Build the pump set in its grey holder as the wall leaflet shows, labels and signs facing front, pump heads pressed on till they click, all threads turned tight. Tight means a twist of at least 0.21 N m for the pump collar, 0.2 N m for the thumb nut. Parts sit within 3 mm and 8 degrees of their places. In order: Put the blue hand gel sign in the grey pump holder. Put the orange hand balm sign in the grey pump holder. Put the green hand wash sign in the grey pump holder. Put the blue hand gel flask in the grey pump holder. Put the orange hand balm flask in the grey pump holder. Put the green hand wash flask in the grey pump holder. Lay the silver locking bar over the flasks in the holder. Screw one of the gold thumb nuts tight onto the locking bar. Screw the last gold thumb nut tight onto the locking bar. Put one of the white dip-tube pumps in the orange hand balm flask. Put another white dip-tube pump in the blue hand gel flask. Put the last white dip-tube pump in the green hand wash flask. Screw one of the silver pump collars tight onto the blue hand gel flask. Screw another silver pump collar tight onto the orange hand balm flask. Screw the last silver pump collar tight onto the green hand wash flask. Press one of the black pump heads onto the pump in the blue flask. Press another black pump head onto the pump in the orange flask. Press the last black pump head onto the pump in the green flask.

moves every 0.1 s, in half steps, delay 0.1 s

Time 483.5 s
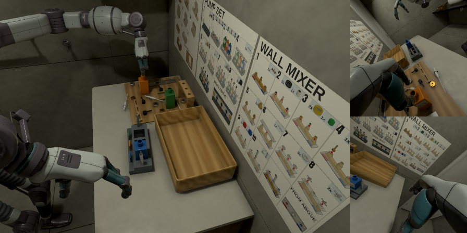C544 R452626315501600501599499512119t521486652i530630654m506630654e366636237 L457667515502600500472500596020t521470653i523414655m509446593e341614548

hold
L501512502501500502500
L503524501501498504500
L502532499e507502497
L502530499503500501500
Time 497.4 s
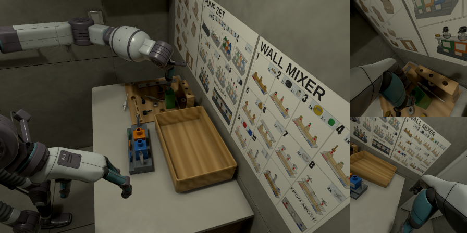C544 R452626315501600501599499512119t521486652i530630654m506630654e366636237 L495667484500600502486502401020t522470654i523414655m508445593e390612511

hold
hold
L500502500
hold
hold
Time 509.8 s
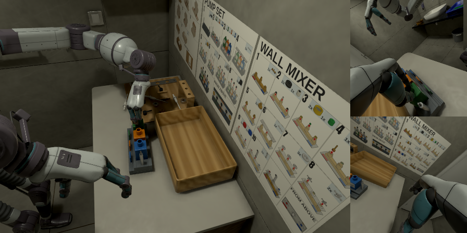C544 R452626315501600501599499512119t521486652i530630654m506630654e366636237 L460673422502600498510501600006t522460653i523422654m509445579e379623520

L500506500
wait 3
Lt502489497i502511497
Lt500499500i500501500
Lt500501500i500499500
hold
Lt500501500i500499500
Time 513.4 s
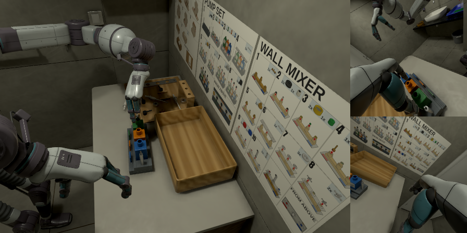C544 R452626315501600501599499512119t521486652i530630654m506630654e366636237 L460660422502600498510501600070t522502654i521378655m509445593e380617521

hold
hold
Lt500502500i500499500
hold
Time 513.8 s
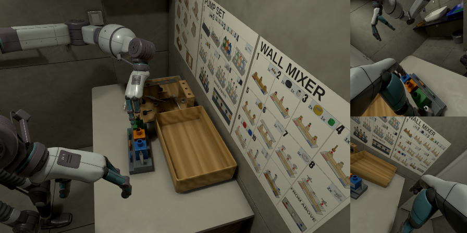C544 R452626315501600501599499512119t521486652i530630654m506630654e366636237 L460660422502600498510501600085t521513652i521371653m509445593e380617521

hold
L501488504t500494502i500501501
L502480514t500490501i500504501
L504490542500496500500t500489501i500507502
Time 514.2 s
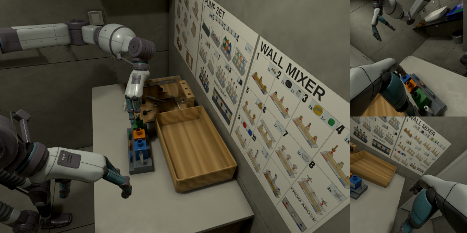C544 R452626315501600501599499512119t521486652i530630654m506630654e366636237 L460658423502600498510501600080t521509653i521373653m509445593e380616521

L506514569500492500500t500494500i500509501
L509530591501490502500t500496500i500503500e459504538
L510532604501490502500t500495500i500501499e457502539
L510532606502490499500i500501498e455504538
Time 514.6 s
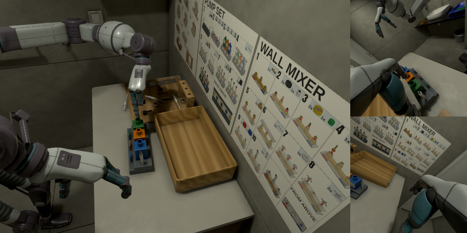C544 R452626315501600501599499512119t521486652i530630654m506630654e366636237 L462662440501600499504501600065t522501653i522386657m509445593e373617528

L508536605502490499500t500495500i500502498e456508535
L510534606502490499500t500495500e461506531
L510534606503488501500t500495500i500504499e464504528
L511534608503488501500t500495500i500502500e467504524
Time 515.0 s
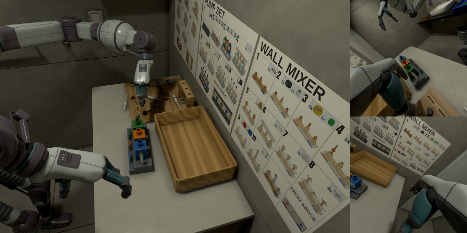C544 R452626315501600501599499512119t521486652i530630654m506630654e366636237 L464669462501600500496500600057t522495653i522389655m509445593e364618535

L510534606502490499500t500496500i500503500e470504521
L510534606502490499500t500496500i500503500e471504518
L510534606502490499500t500496500i500505500e476504514
L510534606502488499500t500496498e479504513
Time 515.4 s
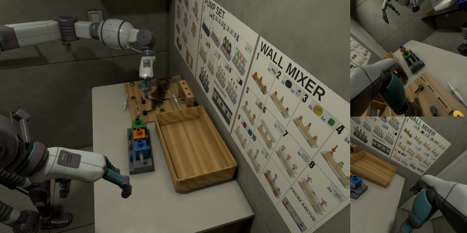C544 R452626315501600501599499512119t521486652i530630654m506630654e366636237 L466676484501600500489500599050t522490653i522393655m509445593e358619538

L510536606503488501500t500496496i500503499e484506509
L510534606503490501500t500495492i499503496e487506505
L510534606502490499500i500504493e493504503
L510534606502490499500i500505492e496504501
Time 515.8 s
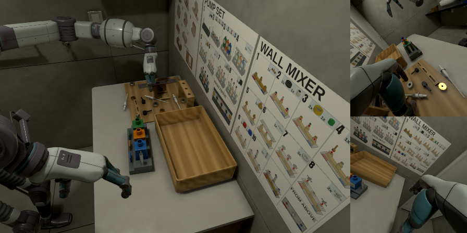C544 R452626315501600501599499512119t521486652i530630654m506630654e366636237 L468683506501600501481500598041t522483646i521399651m509445593e356621540

L510534606504488499500t501497493i501504492e504506499
L510534606504488500500t502494490i502504492e510508492
L511532603504490500500t502494490i502504492e516506487
L509540587502492499500t501496493i502504492e520510485
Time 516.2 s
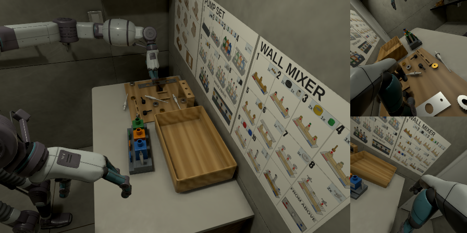C544 R452626315501600501599499512119t521486652i530630654m506630654e366636237 L470690528500600501474499596032t524478636i524405640m509445593e358622538

L508546563502494499500t500497500i500503500m500500499e519514484
L506540536t500501500i500500499m500500501e514512486
L503532512t500498502i500503499m500500499e506510489
L500520500t500493499i501508496m500500497
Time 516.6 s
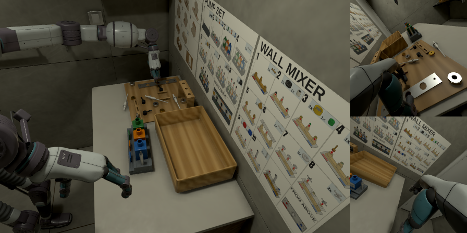C544 R452626315501600501599499512119t521486652i530630654m506630654e366636237 L471699537500600501471499596029t524476635i524408637m509445593e362625535

L499506498502498499500t500500498i500499498m500500501
Lt500498497i500501498m500501500
Lt500504499i499495500m500500502
Li500498500
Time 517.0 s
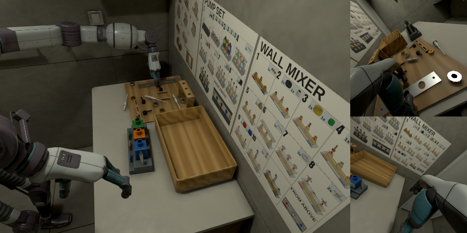C544 R452626315501600501599499512119t521486652i530630654m506630654e366636237 L471700537501600502470498595025t524473633i525410635m509446592e361625535

hold
hold
hold
L500512500
L502524499501502502500
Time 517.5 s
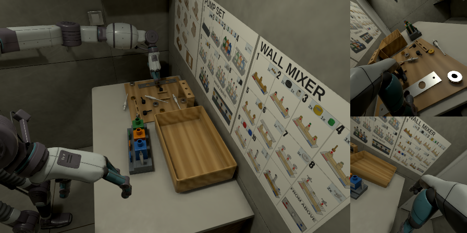C544 R452626315501600501599499512119t521486652i530630654m506630654e366636237 L471700537501600502470498595029t524476634i525408635m509445593e361625535

L504530499499502503500
L506524500
L510516503
L512508504
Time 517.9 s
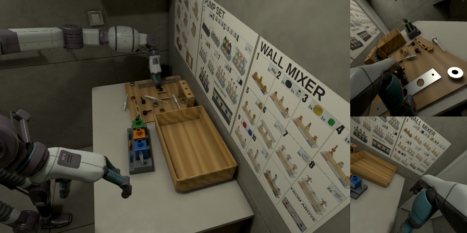C544 R452626315501600501599499512119t521486652i530630654m506630654e366636237 L472705537499600501471498596029t524476634i525408635m509445593e365628532

L515502505
L514502503
L510504504
L506508500
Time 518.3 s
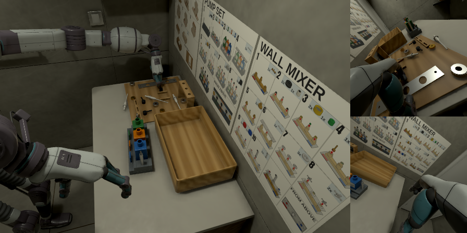C544 R452626315501600501599499512119t521486652i530630654m506630654e366636237 L474706538499600501471499596029t524476634i525408635m509445593e369628528

hold
L500502500
hold
hold
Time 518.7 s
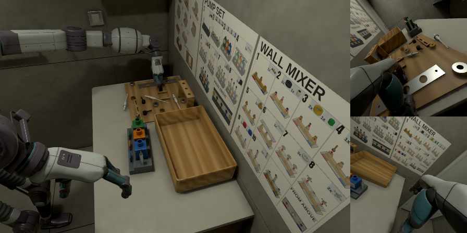C544 R452626315501600501599499512119t521486652i530630654m506630654e366636237 L475707538499600502471498596029t524476634i525408635m509445593e370629528

hold
L500502500
L500504500
hold
L500502500
L500504500
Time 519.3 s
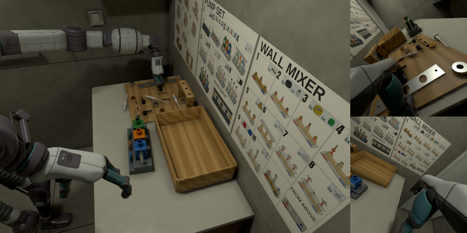C544 R452626315501600501599499512119t521486652i530630654m506630654e366636237 L475707538499600502471498596029t524476634i525408635m509445593e370629527

hold
hold
hold
Li499499501
hold
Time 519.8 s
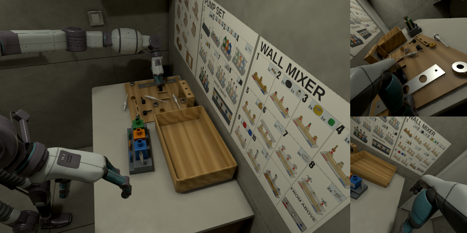C544 R452626315501600501599499512119t521486652i530630654m506630654e366636237 L475707538499600501471498596029t524476634i525408634m509445593e370629527

hold
L501504502
hold
hold
Li499498501
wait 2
L500504500t500497500i500503501
Lt500496500i500505501
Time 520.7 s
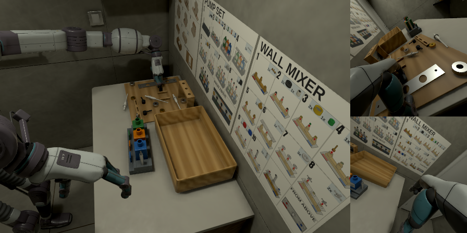C544 R452626315501600501599499512119t521486652i530630654m506630654e366636237 L475707538500600501471499596029t524476634i524408635m509445593e370629527

hold
L499504503t500496500i501505500
Lt500498500i501505500
Lt500502500i501505500
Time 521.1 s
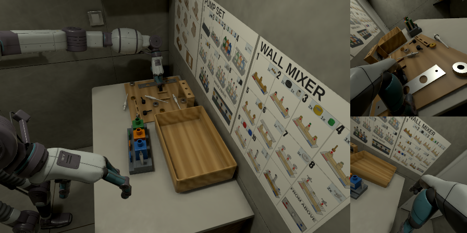C544 R452626314501600501599499512119t521486652i530630654m506630654e366636237 L475707537500600501471499596023t524472634i525412635m509445593e370629527

Li500505500
Li500505500
Lt500499500i500501500
Lt500497499i500501499m500500499
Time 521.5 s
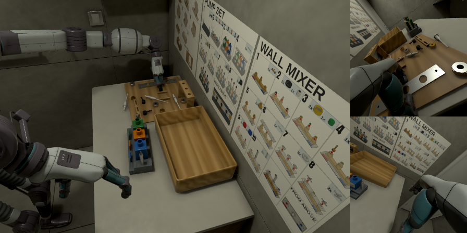C544 R452626315501600501599499512119t521486652i530630654m506630654e366636237 L475707537500600501471499596023t524474634i525416635m509445593e370629527

Lt500496499i500502499m500500496
Lt501496499i501503499
Lm500500496
Li500504499m500500497
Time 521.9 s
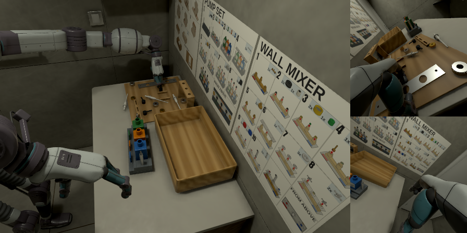C544 R452626315501600501599499512119t521486652i530630654m506630654e366636237 L475708538499600502471498596020t524471633i526416635m509445589e370629527

Lt500498499i500504499m500500497
hold
hold
hold
L500488500
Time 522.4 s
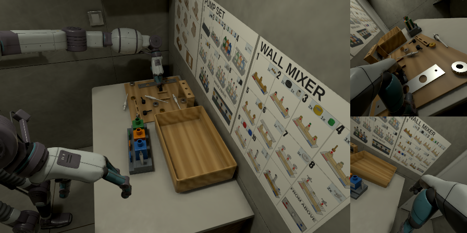C544 R452626315501600501599499512119t521486652i530630654m506630654e366636237 L475707538499600502471498596019t524470634i525416635m509445586e370629527

L500470500
L501442497
L498422494t500496498i501506498m500500499
L497408477498494501500i501507498m500500498
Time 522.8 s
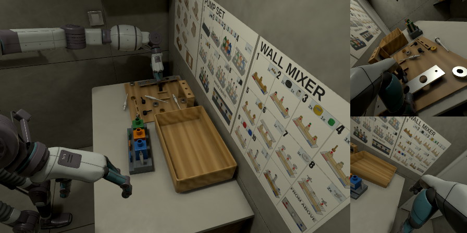C544 R452626315501600501599499512119t521486652i530630654m506630654e366636237 L475697537500600502471498596019t524470634i525416635m509445586e367625531

L496408458498486501500m500500497e454464542
L495426429498478501500t500495498i501508497m500500497e441470547
L491450407498472501500e438482544
L487472393498468501500t500494498i502509497m500499497e444492538
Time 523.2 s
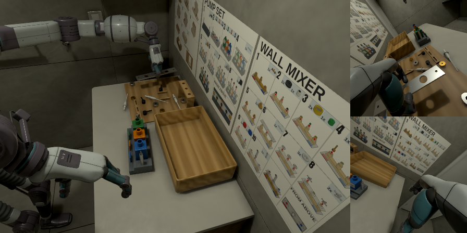C544 R452626315501600501599499512119t521486652i530630654m506630654e366636237 L474683525499600502458497591019t524470634i525416636m509445582e356619540

L490476390498466501500e452490530
L490482390498466501500e463490521
L491484387497466499500e472490516
L492480389497466499500e481488512
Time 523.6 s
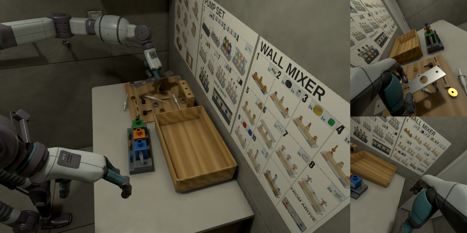C544 R452626315501600501599499512119t521486652i530630654m506630654e366636237 L472678502498600503437497578019t524470634i526416636m509444580e348617545

L489484388497466499500e492490507
L489486388497466499500e501490502
L492480389497466499500m500500499
L492482389498468501500
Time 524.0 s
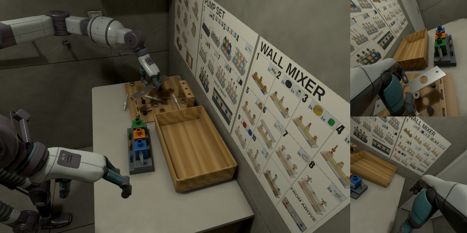C544 R452626315501600501599499512119t521486652i530630654m506630654e366636237 L470674479499600501420498560019t524470634i526416636m509444580e348614545

L490486390500468500500
L490484390500466500500
L492480389500466500500e546498475
L490480390500466500500e556498467
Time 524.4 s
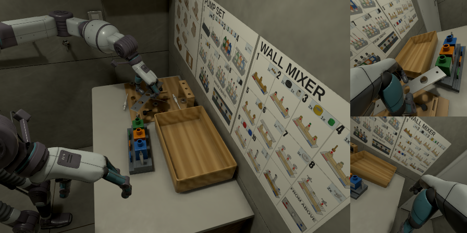C544 R452626315501600501599499512119t521486652i530630654m506630654e366636237 L468671457498600501408498539019t524470634i526416636m509444579e356615541

L490482390500466500500e561504458
L490482390500466500500e568508449
L492482389500466500500e574506442
L490484390501466502500e579506434
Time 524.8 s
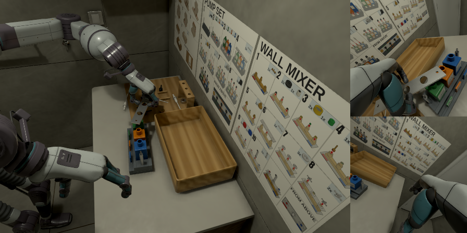C544 R452626315501600501599499512119t521486652i530630654m506630654e366636237 L467667437499600500402499518019t524470634i526416636m509444579e365615534

L492482389503468501500e583504423
L493482391503468501500e582504415
L491488398503468501500e577504413
L493506419502474499500e559510427
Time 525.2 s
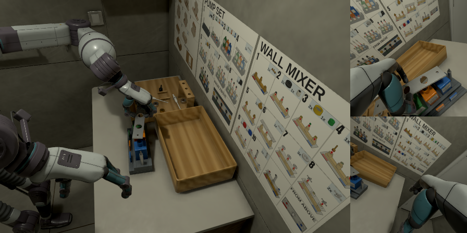C544 R452626315501600501599499512119t521486652i530630654m506630654e366636237 L465663412499600499400499492019t524470634i526417636m509444579e386617515

L494530442502482499500e540520445
L497540471e519522471
L499534492e504516488
L501520502
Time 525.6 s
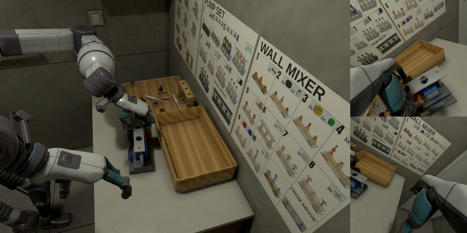C544 R452626314501600501599499512119t521486652i530630654m506630654e366636237 L464669404499600500401499484019t524470634i526417636m509444579e391620508

hold
hold
hold
hold
